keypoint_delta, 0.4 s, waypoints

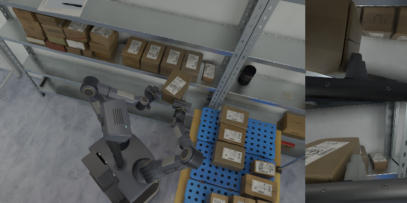R 245 1347 812, 30 -4 95, 95 -1 -30, 0. L 92 1341 857, 57 34 75, -81 6 58, 0. Base. Camera 2583, 2 87 49, 100 -2 0

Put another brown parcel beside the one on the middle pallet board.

R487498503485499503494499502 L508499496504499498511498492 B492501474
